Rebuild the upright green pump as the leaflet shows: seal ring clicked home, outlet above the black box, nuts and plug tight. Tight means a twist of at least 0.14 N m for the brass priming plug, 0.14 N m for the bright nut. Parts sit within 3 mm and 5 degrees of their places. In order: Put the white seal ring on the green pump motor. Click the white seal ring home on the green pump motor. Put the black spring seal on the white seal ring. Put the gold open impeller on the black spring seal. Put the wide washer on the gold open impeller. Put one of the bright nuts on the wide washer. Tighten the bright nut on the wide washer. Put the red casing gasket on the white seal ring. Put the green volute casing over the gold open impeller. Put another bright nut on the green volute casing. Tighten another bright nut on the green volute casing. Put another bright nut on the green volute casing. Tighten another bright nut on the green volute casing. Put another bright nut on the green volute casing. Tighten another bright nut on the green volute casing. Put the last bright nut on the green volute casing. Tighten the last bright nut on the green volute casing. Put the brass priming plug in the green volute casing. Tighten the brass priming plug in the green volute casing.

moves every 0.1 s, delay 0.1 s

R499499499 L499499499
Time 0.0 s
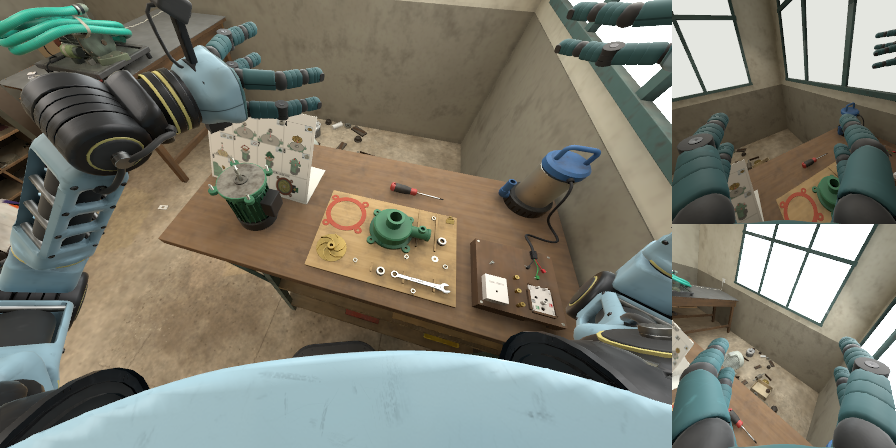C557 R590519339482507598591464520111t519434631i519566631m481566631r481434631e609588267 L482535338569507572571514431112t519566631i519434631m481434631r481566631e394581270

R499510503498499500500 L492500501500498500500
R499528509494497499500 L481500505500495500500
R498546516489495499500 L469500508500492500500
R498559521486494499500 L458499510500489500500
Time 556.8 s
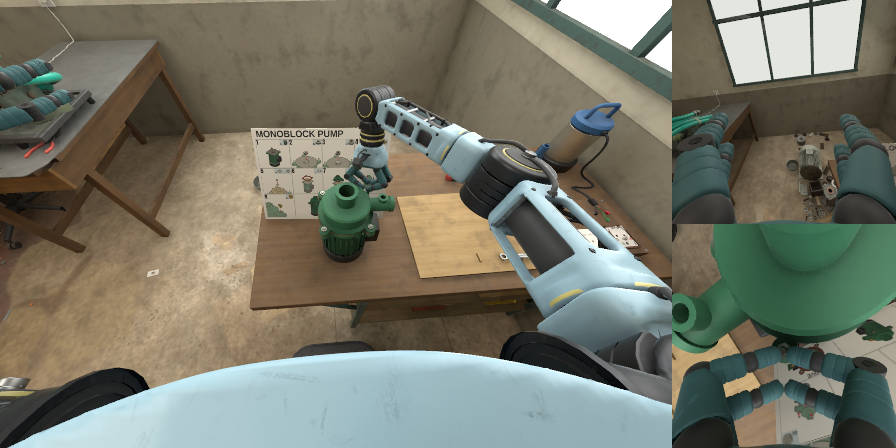C557 R524620356500595470413515546004t519489610i519510609m481507609r481493609e566563308 L388535331489507599599514510112t519566631i519434631m481434631r481566631e389591229

Rt500510494i500488492m500491492r500509492
Rt500510494i500488492m500491491r500509492
Rt500510493i500487491m500491492r500509492
Ri500487490
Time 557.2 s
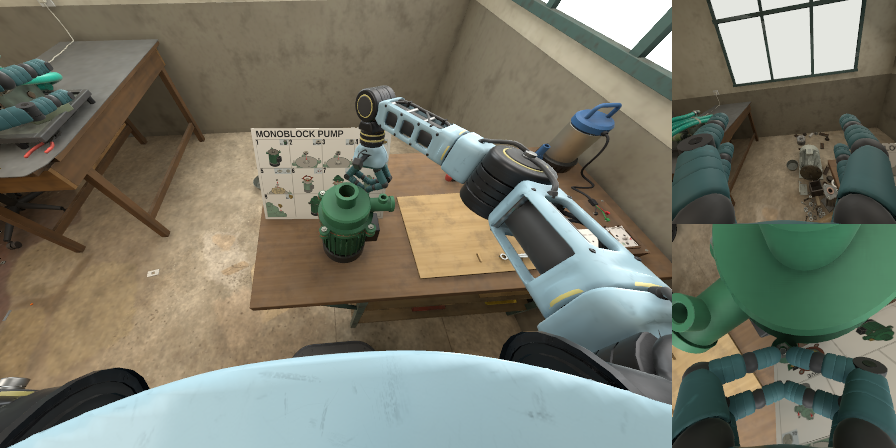C557 R524620355501595470413515546003t519490610i519509609m481505607r481495607e566563308 L388535331489507599599514510112t519566631i519434631m481434631r481566631e389591229

Rt500510492i500486490m500490492r500509492
hold
Rt500511491i500485488m500489490r500510491
hold
Rt500512490i500484487r500511490
hold
Ri500483486m500488489r500512489
R502500498500505498500t500513489m500487488
R502500498500510497500
R503500497500515495500t500514488i500482484m500486487r500513488
R503500497501517495500
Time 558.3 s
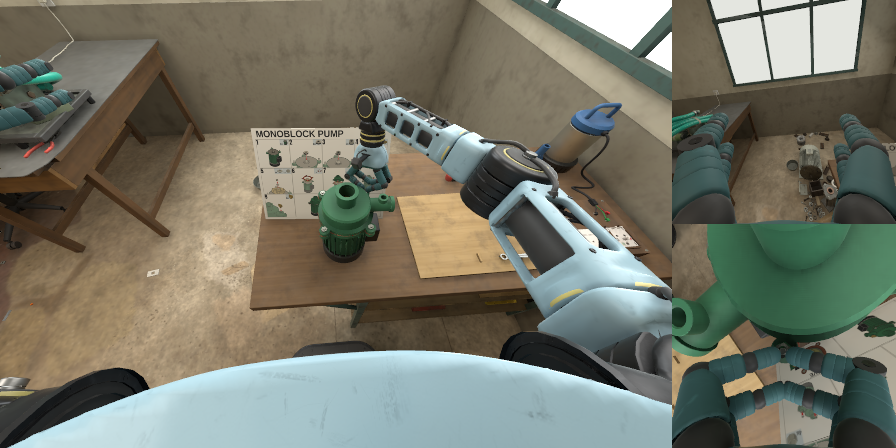C557 R524620355501595470416517551003t519490610i519509609m481505607r481495607e566563308 L388535331489507599599514510112t519566631i519434631m481434631r481566631e389591229

R503500497501518494500t500514487i500482484m500486486r500514487
R503499497501518494500
R503499496500518494500t500515486i500482484m500485485r500515485
R503499496500519494500
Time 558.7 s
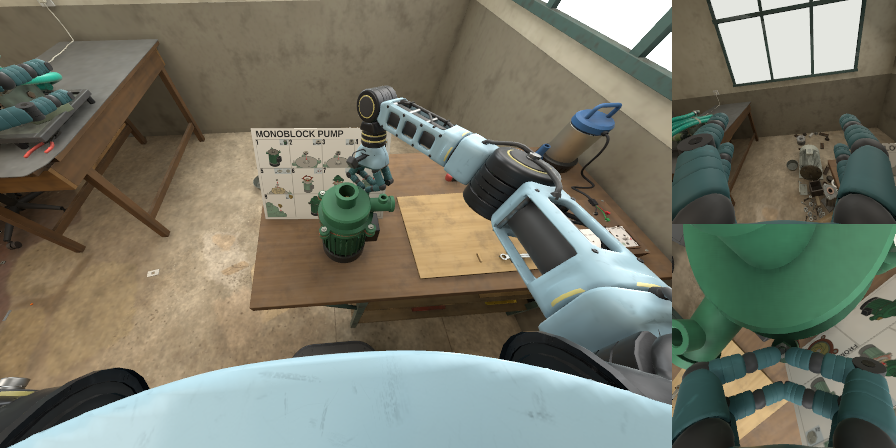C557 R525620355501595470428521566002t519490610i519509608m481505607r481495607e568563308 L388535331489507599599514510112t519566631i519434631m481434631r481566631e389591229

R503499496500519494500i500481483m500484484
R503499496500518495500t500516485r500516484
R502499496500513496500
Rt500517484i500480482m500483483r500517483
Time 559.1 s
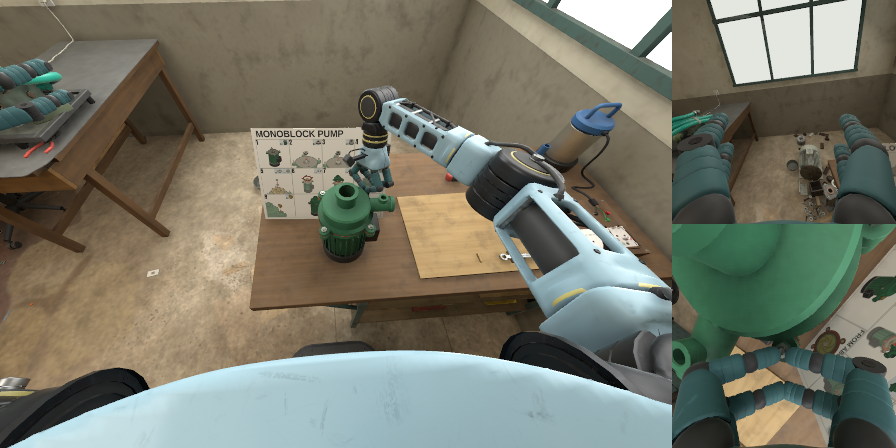C557 R526619354501595470444525579002t519490610i519509608m481504607r481495606e569564307 L388535331489507599599514510112t519566631i519434631m481434631r481566631e389591229

R501500498
Rt500517483i500479481m500483482r500517482
Rt500517482i500479480m500482481
Rt500518482m500482480r500518481
Rt500515486i500482485m500485485r500515486
Rt500505496i500493496m500495496r500506496
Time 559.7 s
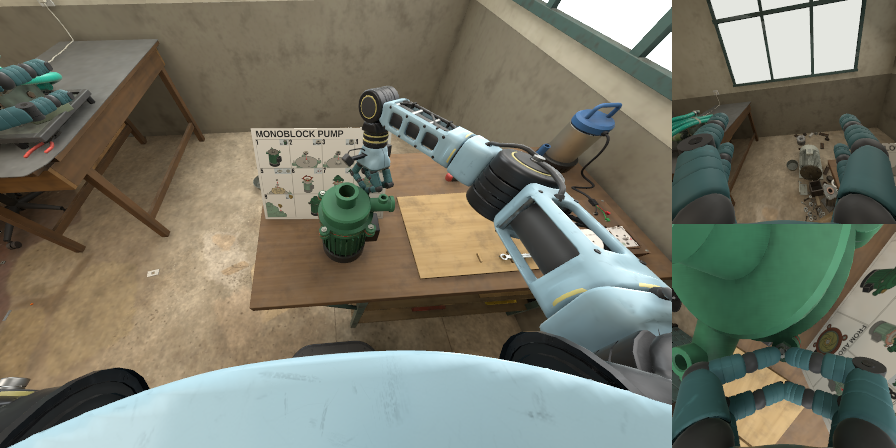C557 R526619354501595470447526581002t519490610i519509608m481504607r481495606e569564307 L388535331489507599599514510112t519566631i519434631m481434631r481566631e389591229

Rt500499500i500501500m500501500r500499500
Rt500496500i500504500m500503500r500497500
hold
Rt500498500
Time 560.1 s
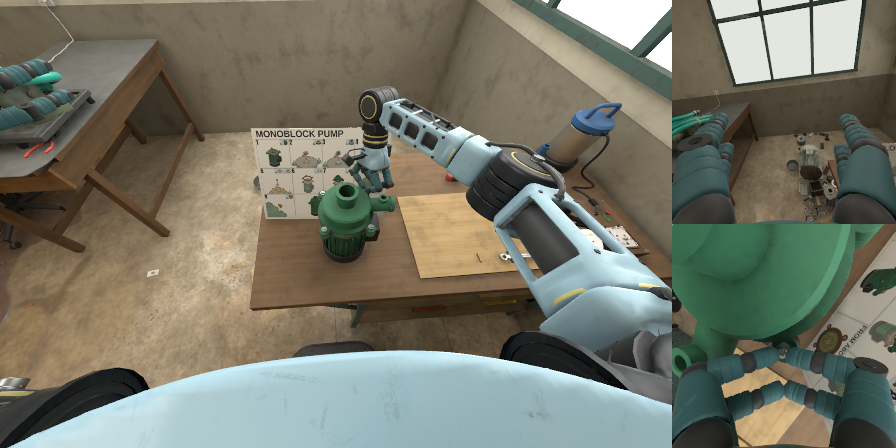C557 R526619354501595469448526581008t519487610i519511608m481507607r481492607e569564307 L388535331489507599599514510112t519566631i519434631m481434631r481566631e389591229

Ri500501501m500504501r500497501
Rm500504501r500496501
Rt500501500r500496502
R501499499501498501500t500501499m500503501
R500500501500485505500
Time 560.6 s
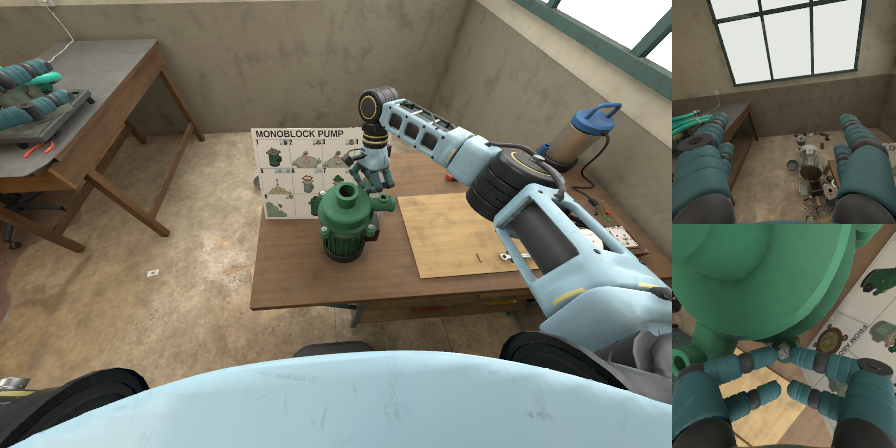C557 R526620354501595470448526581009t519487610i519512609m481511608r481489608e569564307 L388535331489507599599514510112t519566631i519434631m481434631r481566631e389591229

R498501502500473509500m500501501
R498501502500474508500
Rt500505500i500495500m500496500r500505500
Rm500495500
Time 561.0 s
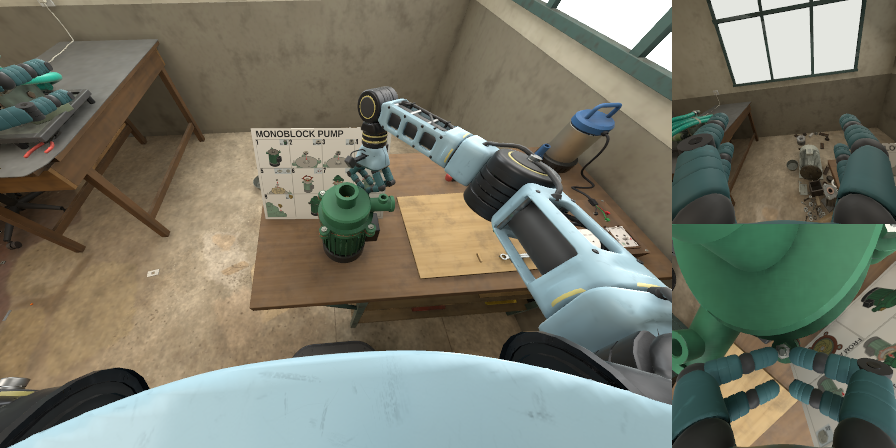C557 R525620355501595470429522567008t519488609i519512609m481512609r481488609e568564307 L388535331489507599599514510112t519566631i519434631m481434631r481566631e389591229

Rt500505500m500495500r500505500
Rt500499499i500501500m500495500r500505500
Rt500501499i500499499m500500499r500501500
Rt500508493i500489491m500491492r500509492
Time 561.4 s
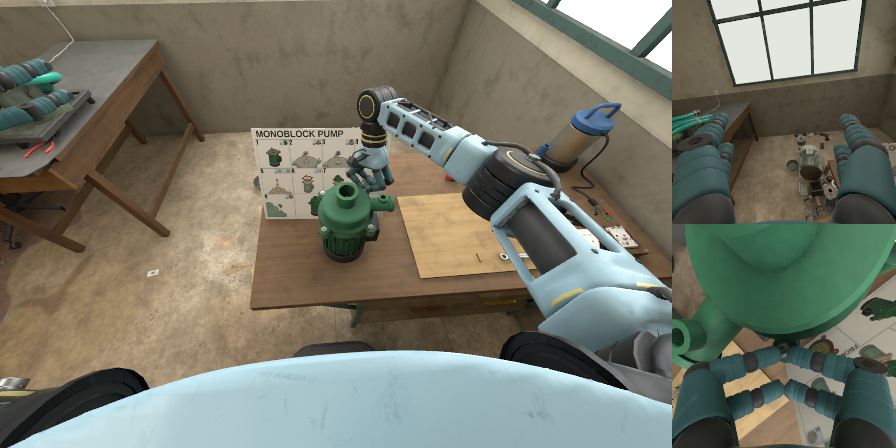C557 R525620355501595470426521564004t519490610i519510610m481507609r481493609e568564308 L388535331489507599599514510112t519566631i519434631m481434631r481566631e389591229

Rt500509494i500488491m500490491r500509491
Rr500509492
Rt500510493i500488491
Ri500487491m500491493r500509493
Ri500487490m500490492r500509492
hold
Rt500511492i500486489m500489491r500510491
hold
Rt500512491i500485488m500489490r500511490
hold
Rt500512490i500484486m500488489r500512489
R501499498500505499500
R502499498500510497500t500513489i500483485m500487488r500513488
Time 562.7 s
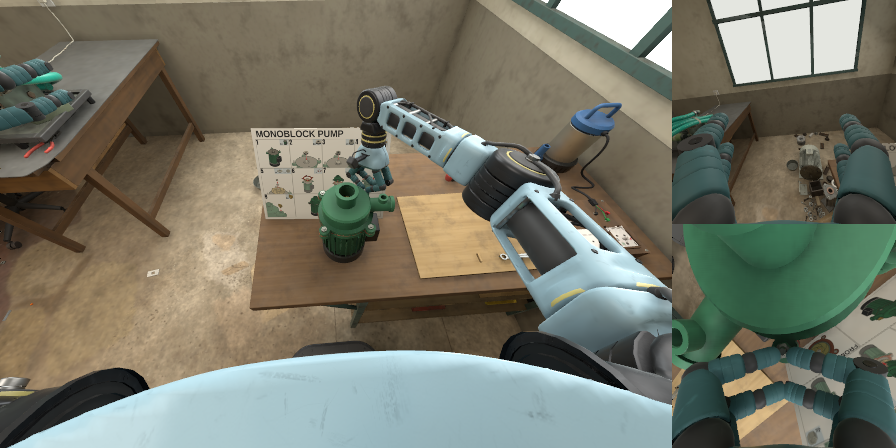C557 R525620355501595470427521565004t519489609i519510609m481505607r481495607e568564308 L388535331489507599599514510112t519566631i519434631m481434631r481566631e389591229

R502499497500514496500e503497500
R503499496500517495500i500482484m500486487r500514487
R503499496500518494500t500514488
R503499496500518494500
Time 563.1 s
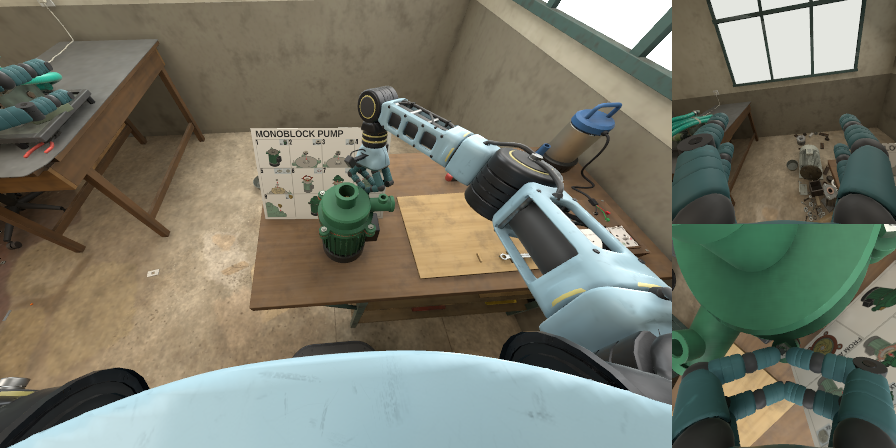C557 R526620354500595470438524575003t519490609i519509608m481505606r481495607e569563307 L388535331489507599599514510112t519566631i519434631m481434631r481566631e389591229

R502499496500518494500t500515487i500482484m500485486r500515485
R502498496501518494500
R502498496501518494500i500481484m500484485
R502499496500519494500t500516486i500481483m500484484r500516484
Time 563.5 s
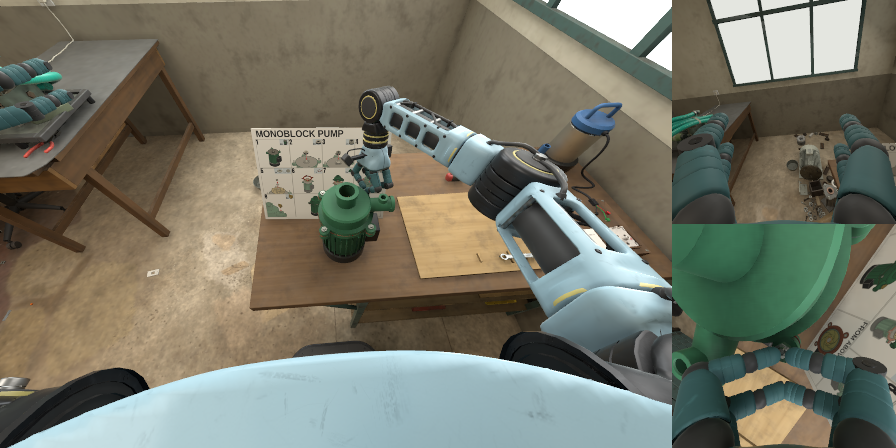C557 R526619353501595470455527585003t519490610i519509608m481505606r481495607e570563307 L388535331489507599599514510112t519566631i519434631m481434631r481566631e389591229

R502499495500519495500
R502499495500518495500t500516484i500480482m500484483r500517483
R502499496500513496500
Rt500517483i500479480m500483482r500518482
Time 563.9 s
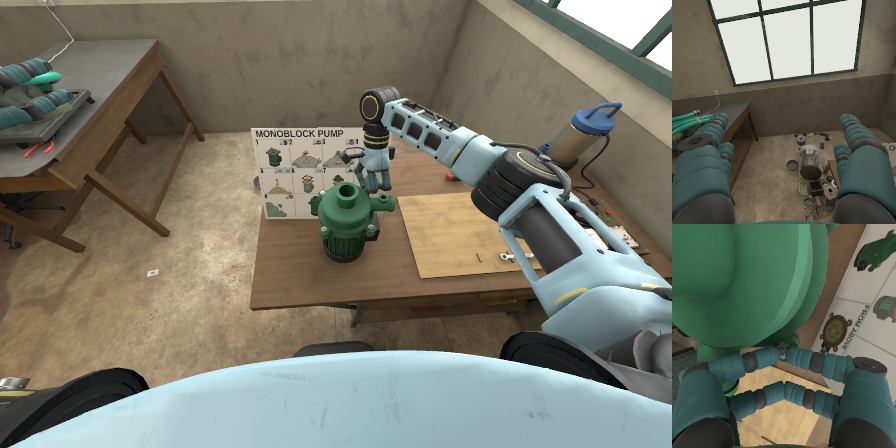C557 R526619353501595470472529592003t519489610i519509608m481505606r481495607e571564307 L388535331489507599599514510112t519566631i519434631m481434631r481566631e389591229

Rt500510492i500480479m500482481r500519480
Rt500507496i500482484m500483484r500517483
Rt500506498i500484487m500485487r500515487
R502500496t500504499i500486490m500487490r500513490
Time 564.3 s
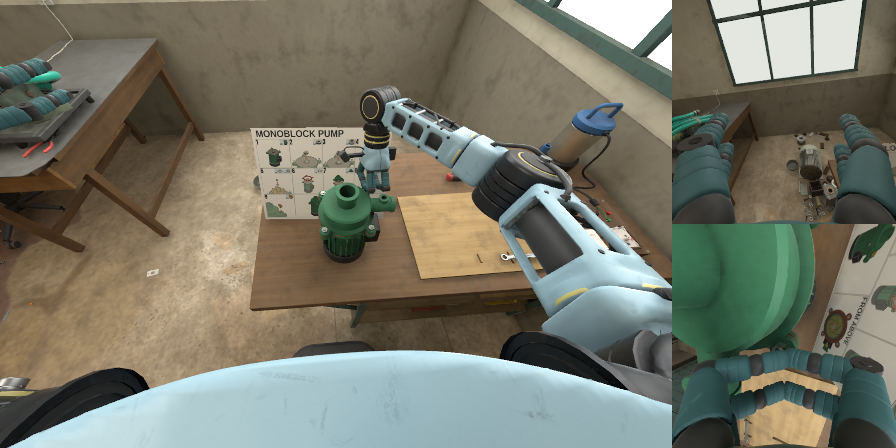C557 R527619352501595470480530593000t519497603i519507607m481505606r481496607e572564306 L388535331489507599599514510112t519566631i519434631m481434631r481566631e389591228

Ri500487491m500489491r500512491
Rt500501500i500491493m500492494r500508493
R502501496500500500500t500494503i500499499m500501499r500499499
Rt500490504i500506501m500508501r500492501
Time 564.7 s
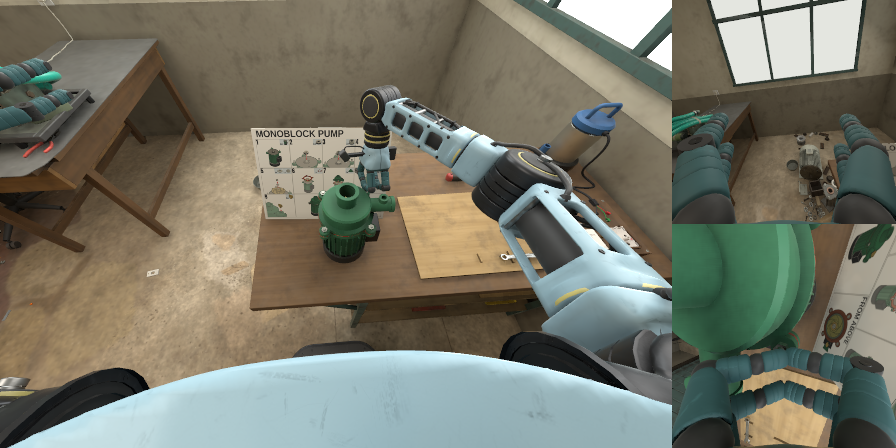C557 R526618352500595470480530593000t519495605i519507608m481506607r481494608e572564307 L388535331489507599599514510112t519566631i519434631m481434631r481566631e389591228

Rt500491504i500507502m500508502r500491502
Rr500493501
Rm500503501r500497501
hold
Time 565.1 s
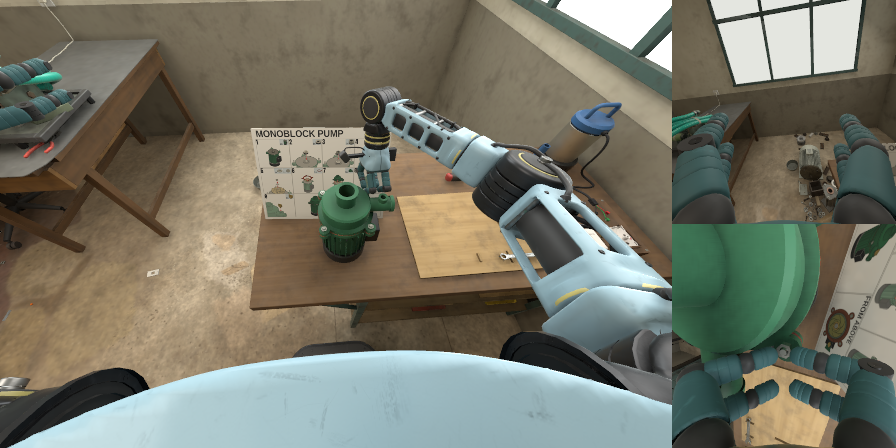C557 R527619352501595470480530593010t519487609i519514609m481513609r481487609e572564307 L388535331489507599599514510112t519566631i519434631m481434631r481566631e389591229

Ri500499500
R501500500500497501500
R500500501500486504500t500501500m500499500r500501500
R500501503500474508500
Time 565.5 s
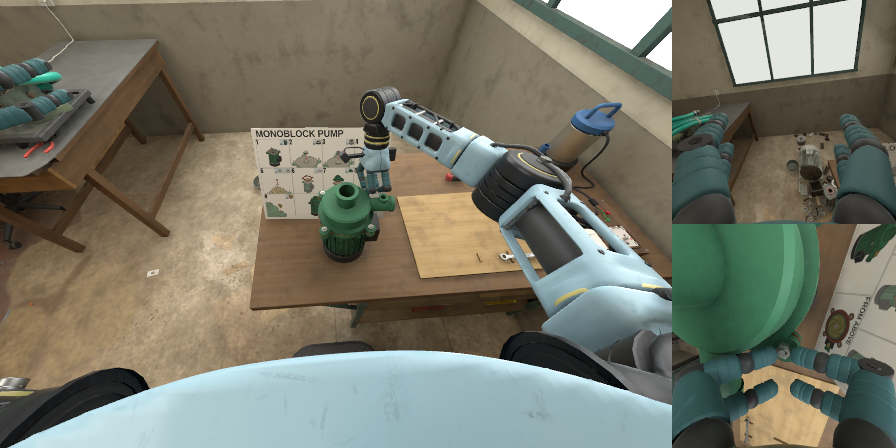C557 R526619352501595470478530593010t519487609i519513609m481513609r481486609e572564307 L388535331489507599599514510112t519566631i519434631m481434631r481566631e389591229

R499502504500464511500
R498502504500462512500
R498501503500471509500
Rt500505500i500495500m500495500r500505500
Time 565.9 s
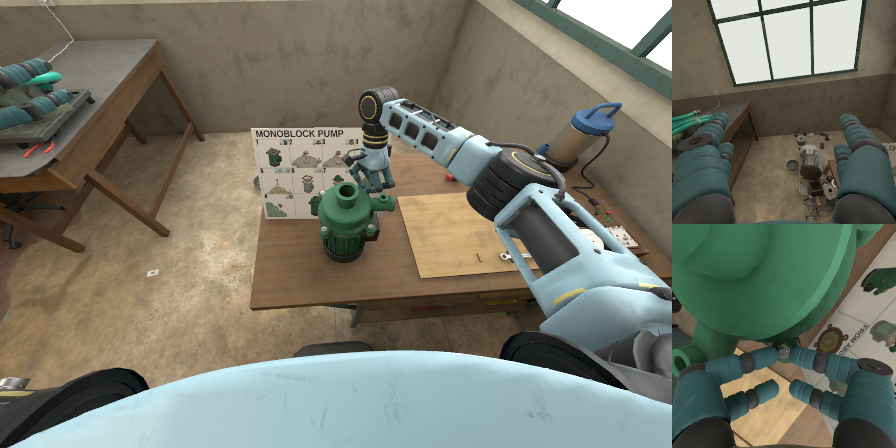C557 R526620354501595470441525576008t519488609i519512609m481513609r481487609e569564307 L388535331489507599599514510112t519566631i519434631m481434631r481566631e389591229

hold
Rt500505500i500495500m500495500r500505500
Rt500500499i500501500m500495500r500505500
Rt500504496i500494496m500496497r500505497
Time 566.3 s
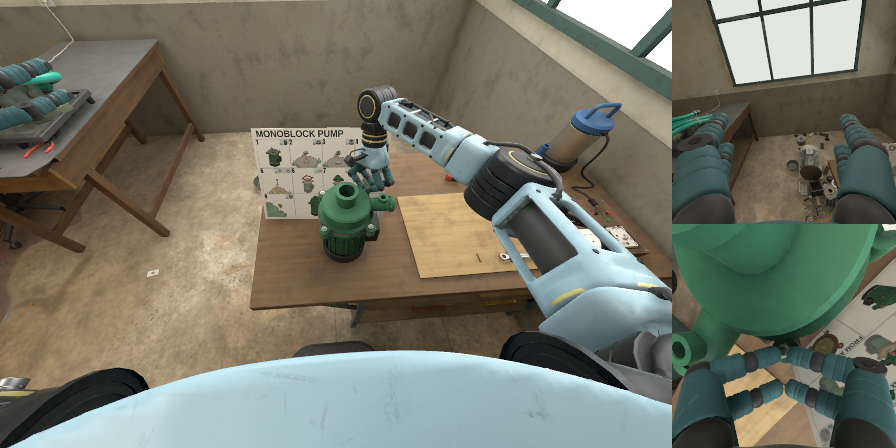C557 R525619354501595470436524573004t519490611i519510610m481507609r481493609e568564308 L388535331489507599599514510112t519566631i519434631m481434631r481566631e389591229

Rt500511490i500485487m500487488r500513488
Rt500517485i500478478m500481478r500519478
Rt500518483i500477475m500480477r500520477
Rt500518482m500481479
Rr500519479
hold
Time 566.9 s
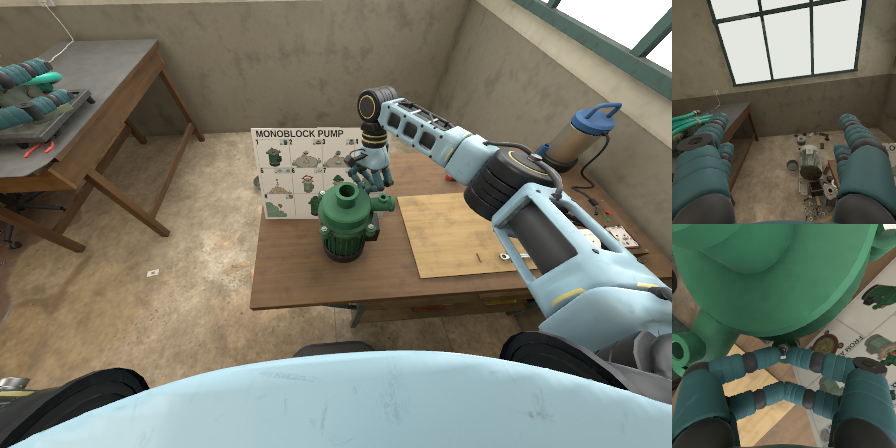C557 R525619354501595470436524573003t519490610i519510609m481504606r481495606e568564308 L388535331489507599599514510112t519566631i519434631m481434631r481566631e389591229

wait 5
R501500499500501500500
R502500498500505499500
R502500498500510497500
R502500497501514496500
R503500496501517495500e504499501
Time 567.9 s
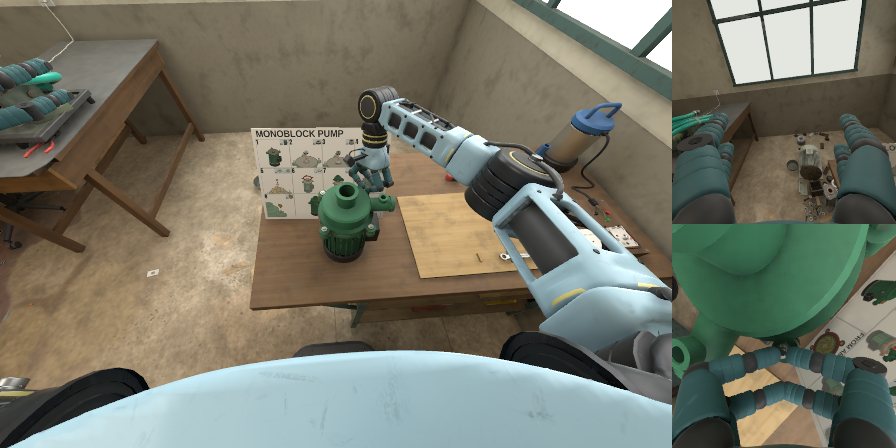C557 R526619354501595470443525578003t519490610i519509608m481504606r481495606e569564307 L388535331489507599599514510112t519566631i519434631m481434631r481566631e389591229

R502499496500518495500e504498500
R502499496500518494500
R502499496500518494500
R502499496500518494500
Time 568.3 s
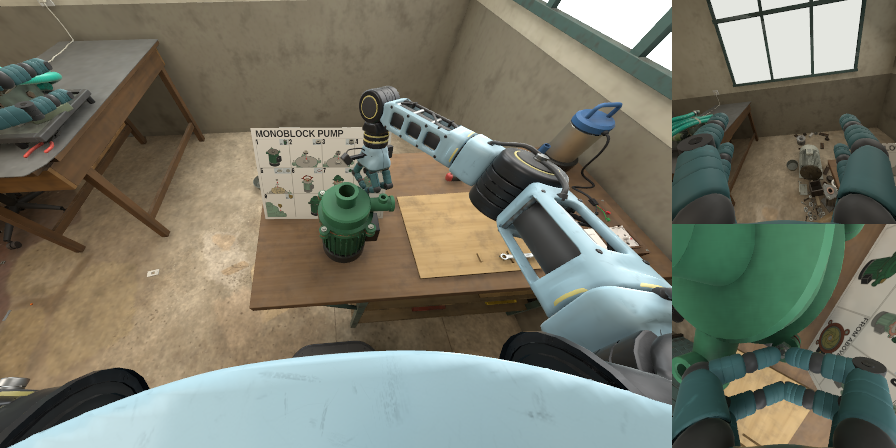C557 R526619353501595470460528587003t519490610i519509608m481504606r481495606e570563307 L388535331489507599599514510112t519566631i519434631m481434631r481566631e388591229

R502499495500519494500
R502499495500518494500
R501499496500514496500
R501500497i500478477
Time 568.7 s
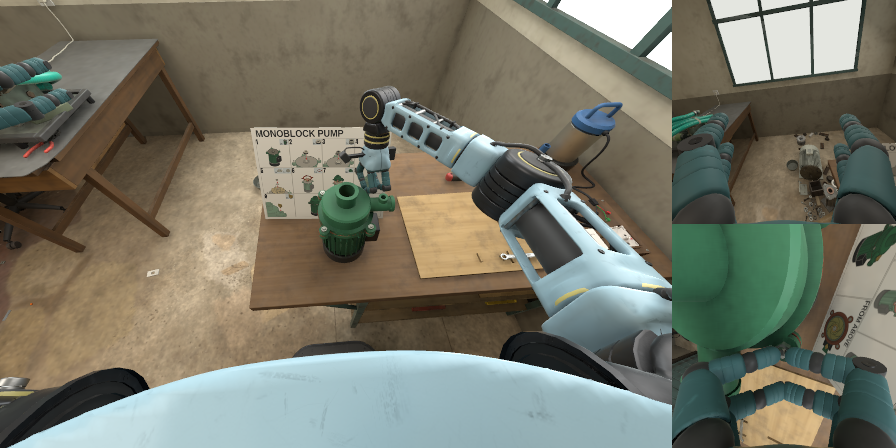C557 R527619352501595470477530593003t519490610i519509608m481504606r481495606e571564307 L388535331489507599599514510112t519566631i519434631m481434631r481566631e388591229

hold
hold
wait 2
Rt500511492i500487490m500489491r500511491
Rt500501500i500500501m500499500r500499500
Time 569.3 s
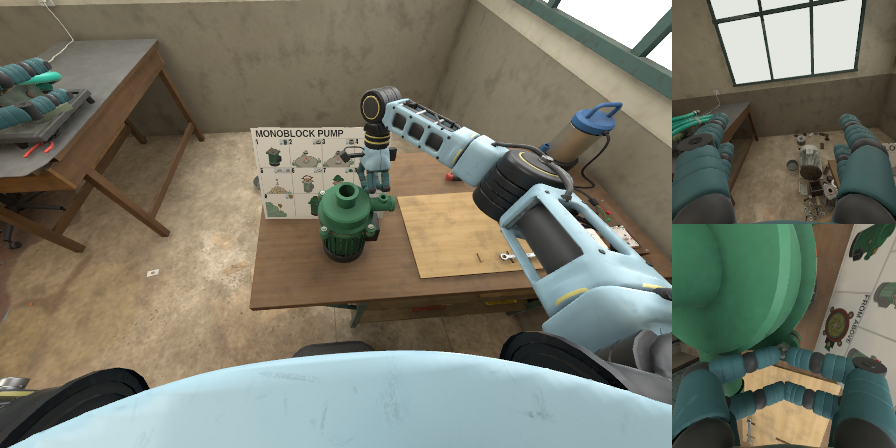C557 R527619352500595470481530594003t519489610i519509608m481505606r481495606e572564307 L388535331489507599599514510112t519566631i519434631m481434631r481566631e388591229

Rt500498500i500502500m500502500r500498500
Rt500496500i500503500m500503499r500497499
Ri500503500m500502499r500499499
hold
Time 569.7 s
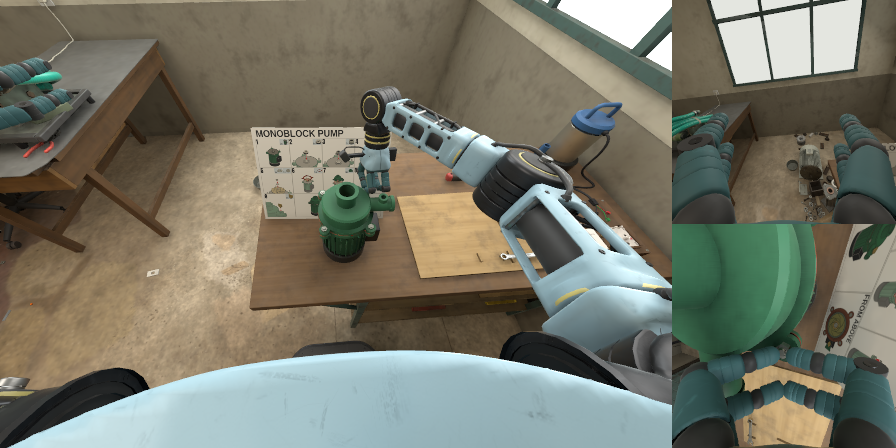C557 R527619352500595470482530594007t519487610i519511608m481507607r481492607e572564307 L388535331489507599599514510112t519566631i519434631m481434631r481566631e389591229

Ri500501500
Ri500499500
R500499499501497500500i500499500
R500500501501483505500
R498501504500466510500
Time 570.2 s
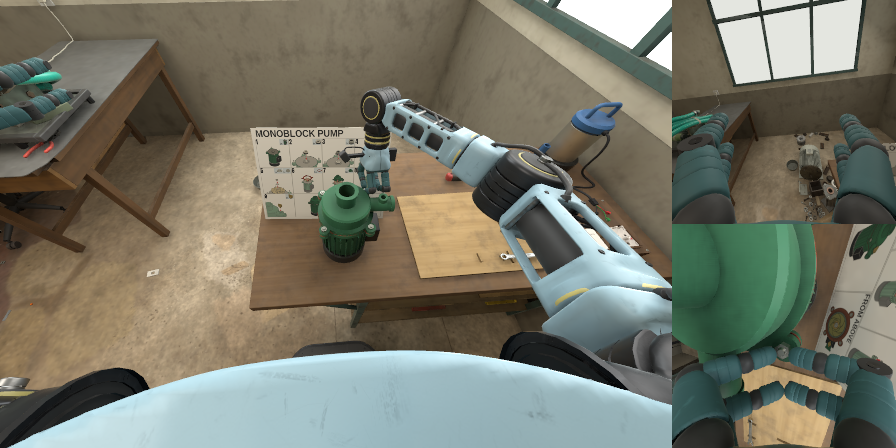C557 R527619352500595469481530594009t519486610i519511608m481508606r481492607e572564307 L388535331489507599599514510112t519566631i519434631m481434631r481566631e388591229

R497502506500453515500t500501500m500502500r500498500
R496502506500446517500
R495502506500444518500m500502501r500498501
R494501505500443518500e486495502
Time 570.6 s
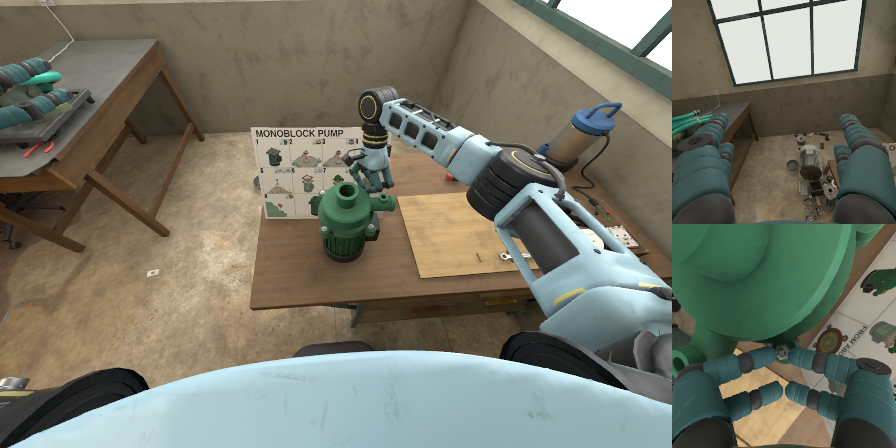C557 R526619354501595470441525577008t519486610i519511608m481509606r481491607e569564307 L388535331489507599599514510112t519566631i519434631m481434631r481566631e389591229

R493501503500443518500e486494503
R493500502500446517500r500499500
R495500500500460512500i500501500
Rt500506499i500496501m500497502r500503501
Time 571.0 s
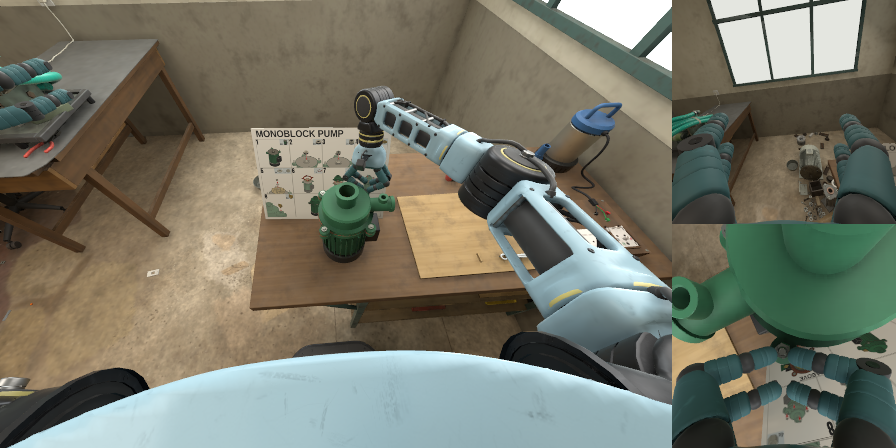C557 R523620356501595470403507521008t519487610i519511608m481510607r481490608e564562308 L388535331489507599599514510112t519566631i519434631m481434631r481566631e389591229

R500500499500491503500
Rt500500499m500496501
Ri500501500m500496501r500504501
R501501499t500504498i500496497m500497498r500503498
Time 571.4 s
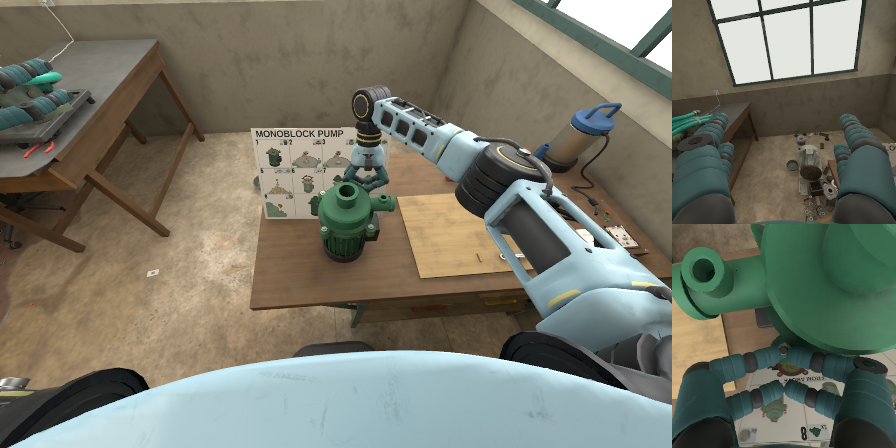C557 R522620356501595470400503508004t519489609i519509609m481507609r481492609e564562308 L388535331489507599599514510112t519566631i519434631m481434631r481566631e389591229

Rm500497497
hold
Rt500504498i500495497
Ri500494496m500497497r500503497
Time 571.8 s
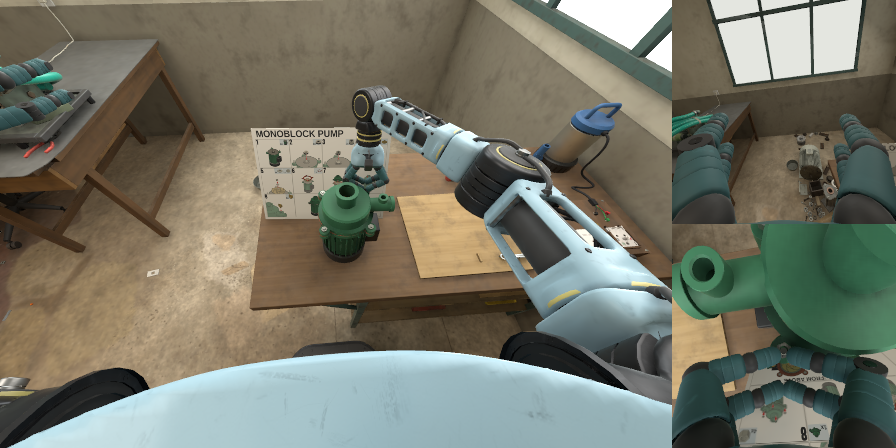C557 R522620356501595470400503508004t519490609i519510609m481506608r481493608e564562308 L388535331489507599599514510112t519566631i519434631m481434631r481566631e389591229

Rt500504497i500493496m500496497r500504497
hold
Rt500505497i500492495m500495497r500505497
hold
Rt500506496i500491494m500494496r500506496
hold
Rt500507495i500490493m500493494r500506495
hold
R501501498500505499500i500489492r500507494
R502500499501509497500t500508494i500488491m500492493r500508494
R503500498501513496500
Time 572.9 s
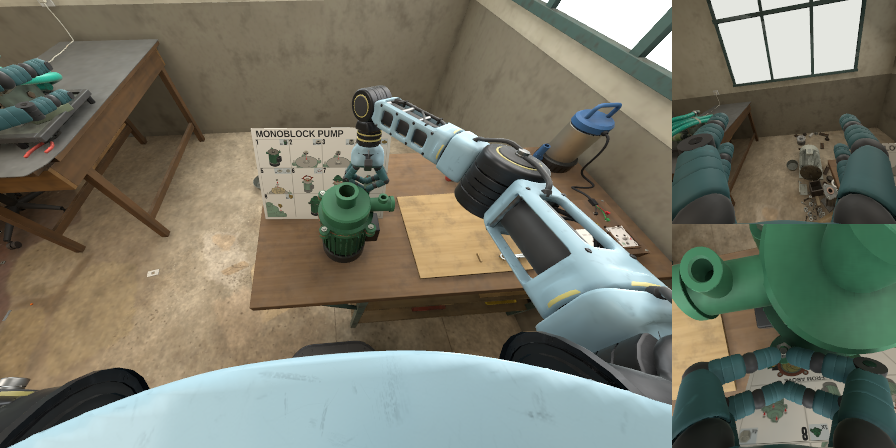C557 R522620356501595470401504512003t519490609i519510609m481505607r481494607e564562308 L388535331489507599599514510112t519566631i519434631m481434631r481566631e389591229

R503500498501515495500t500509493m500491492r500509493
R504500498500517495500i500487490
R504500498500517495500
R504500497500517495500t500510492i500487490m500490491r500510492
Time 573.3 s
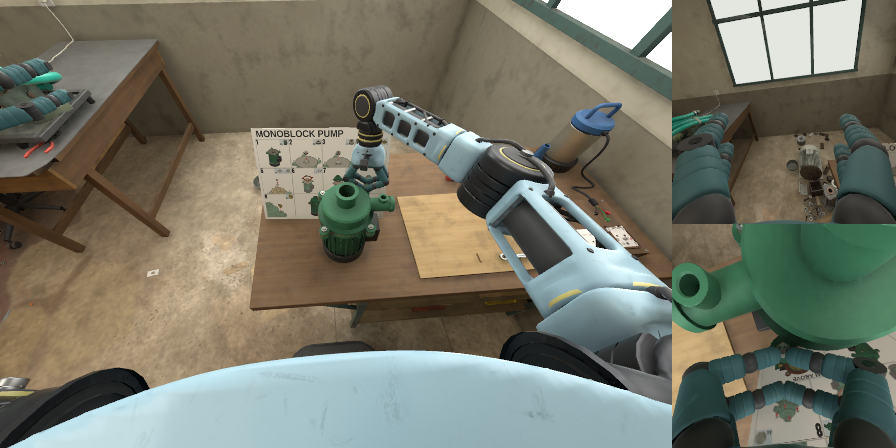C557 R523620356501595470404509526003t519490609i519509608m481505607r481494607e565563308 L388535331489507599599514510112t519566631i519434631m481434631r481566631e389591229

R504501497500517495500
R504501497500517494500t500511491i500486488m500489490r500511490
R503501497500517494500
R504501497500517494500t500509494i500485487m500488490r500512490
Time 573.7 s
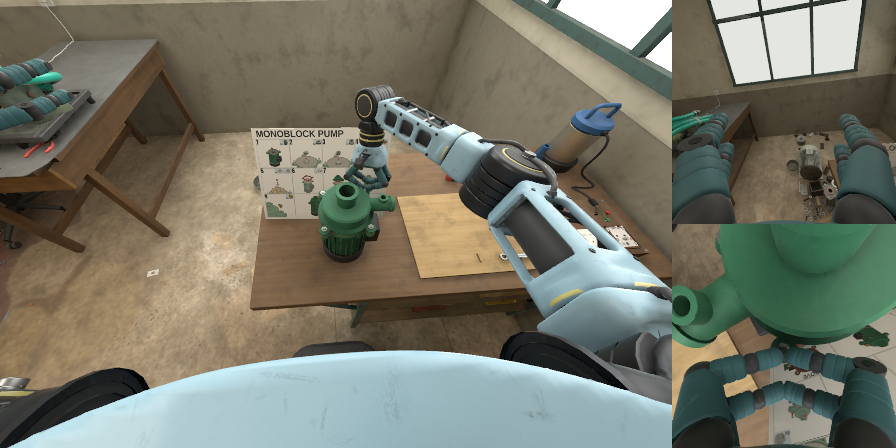C557 R524620356501595470412515544000t519496604i519508607m481505607r481495606e566563308 L388535331489507599599514510112t519566631i519434631m481434631r481566631e389591229

R505500497500516495500t500504499i500486489m500487490
R505499497501512497500t500504499i500486489m500487489r500513490
Rt500505498m500486489
R504500498500504499500t500506497i500485487m500486488r500514489
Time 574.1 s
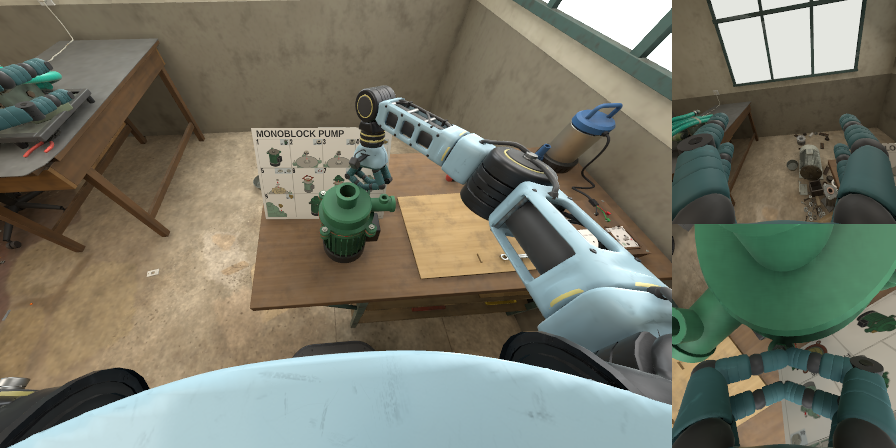C557 R524620355501595470419518556000t519497604i519507608m481505607r481495607e567563308 L388535331489507599599514510112t519566631i519434631m481434631r481566631e389591229

R504501498t500506496i500484486m500485486r500515487
Rm500486487r500514488
Rt500502499i500489491m500490491r500510492
Rt500499501i500493495m500495495r500505496
R502499498t500496503i500498499m500500499r500500499
Rt500495503i500501500m500502500r500498500
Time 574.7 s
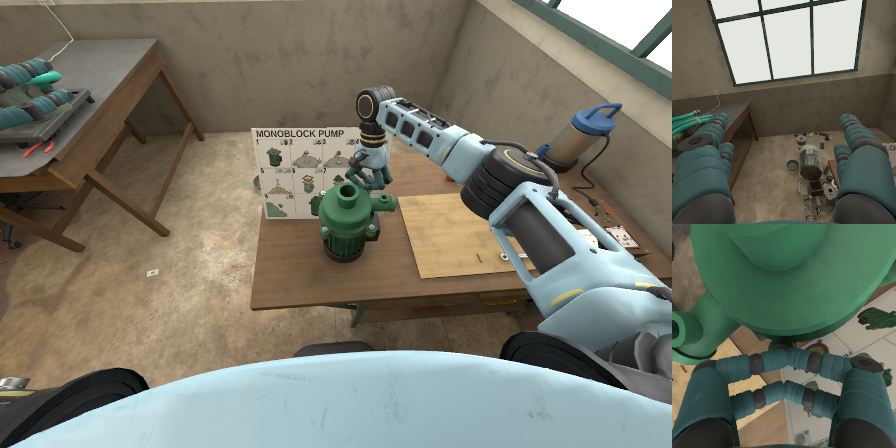C557 R525620355501595470420519558000t519496605i519507608m481505608r481495607e567563308 L388535331489507599599514510112t519566631i519434631m481434631r481566631e389591229

Rr500498500
Ri500500499
hold
R501501499i500499499
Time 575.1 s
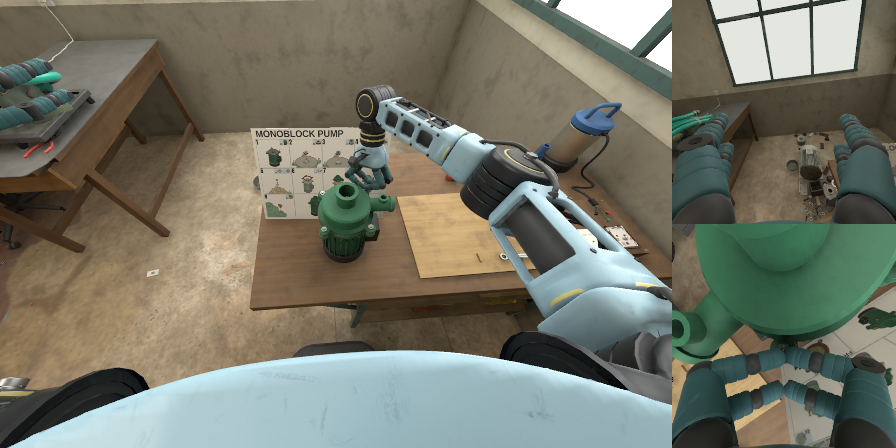C557 R524619355501595470420519557000t519493606i519508608m481507608r481492608e567563308 L388535331489507599599514510112t519566631i519434631m481434631r481566631e389591229

Rt500497502i500501500m500502500r500498500
Rt500494503i500504501m500505501r500495501
Rt500494503i500505501m500507501r500494501
Rt500494503m500505501r500496501
R502502499r500498501
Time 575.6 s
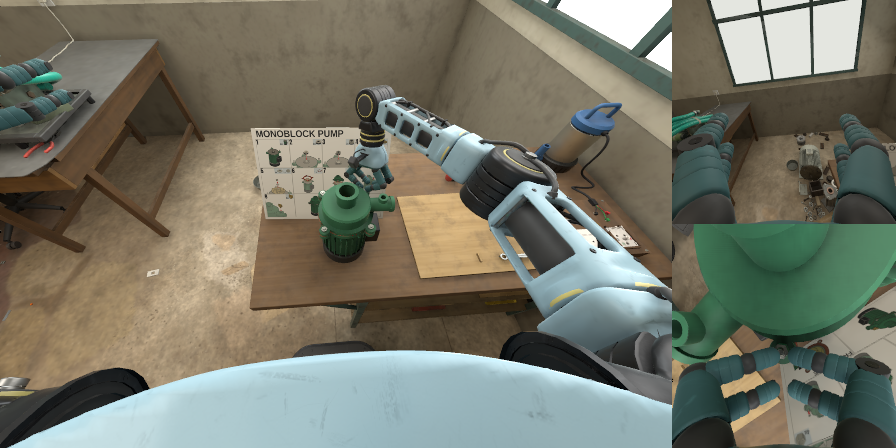C557 R524620355501595470420519557008t519488608i519513609m481513609r481487608e566563308 L388535331489507599599514510112t519566631i519434631m481434631r481566631e389591229

R503502499t500498501
Rt500500501
Rt500501500
Ri500499501m500499500r500501500
hold
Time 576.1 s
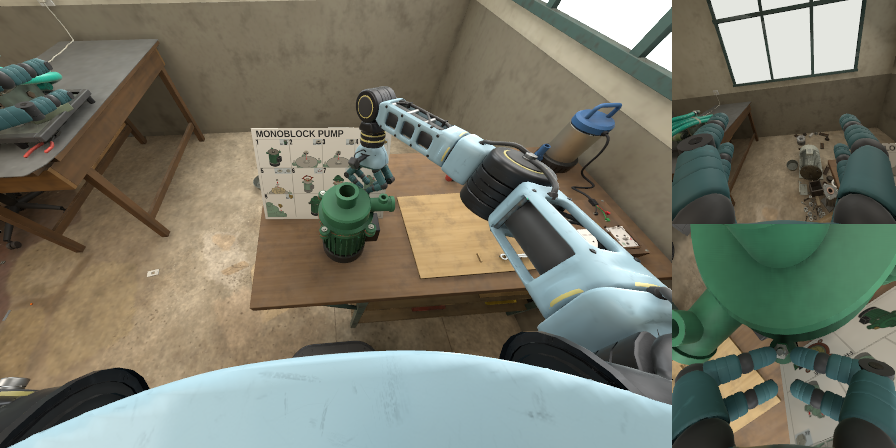C557 R525620355501595470420519558010t519487609i519513609m481514609r481486609e567563308 L388535331489507599599514510112t519566631i519434631m481434631r481566631e389591229

Rt500501500
hold
hold
Rt500501500
hold
Ri500501501
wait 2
R499501500500486504500
R497501501500472509500i500502501
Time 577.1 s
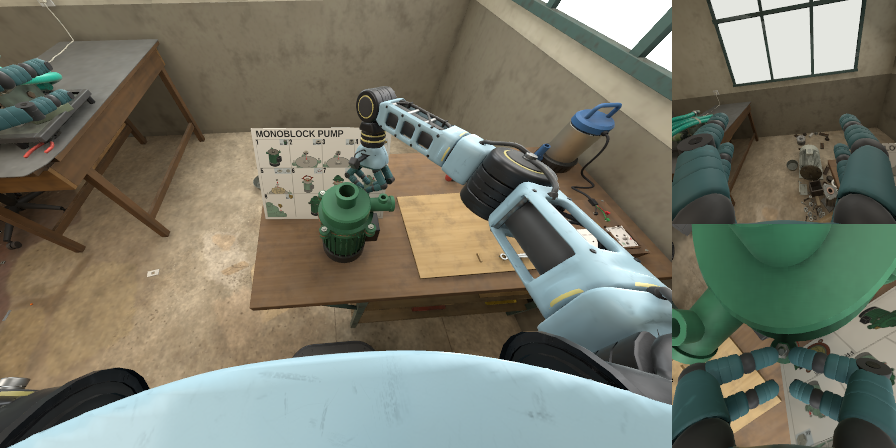C557 R525620355501595470420519557007t519488609i519512609m481513609r481487609e567563308 L388535331489507599599514510112t519566631i519434631m481434631r481566631e389591229

R495502501500461512500
R493502501500458513500
R495501500500469510500t500499500
Rt500500499i500496501m500495500r500505500
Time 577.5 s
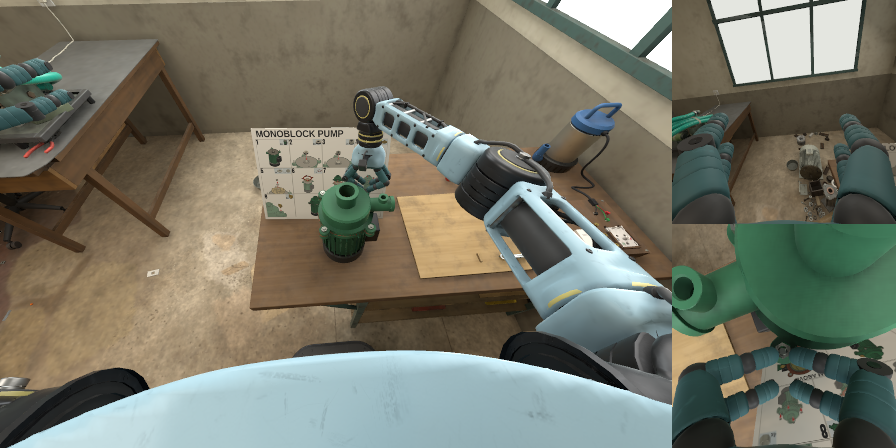C557 R523620356501595470403508522008t519488609i519512609m481513609r481487609e564563308 L388535331489507599599514510112t519566631i519434631m481434631r481566631e389591229

Rt500501500
Rt500500501i500495500m500495500r500505500
Ri500501500m500495500r500505500
Rt500503498i500496497m500496497r500504497
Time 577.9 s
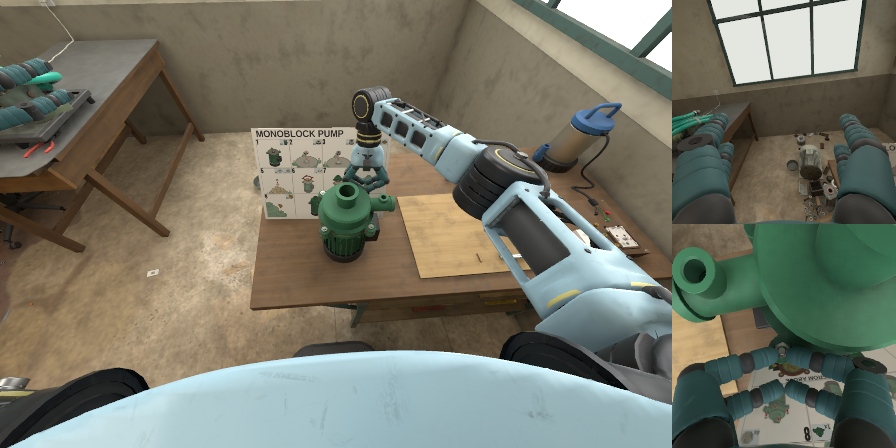C557 R522620356501595470401504512006t519487609i519510610m481508609r481492609e564563308 L388535331489507599599514510112t519566631i519434631m481434631r481566631e389591229

hold
Rt500504498i500494497m500497497
Rt500502499
Ri500496498
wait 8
R502501498500505498500
R503501498500511497500
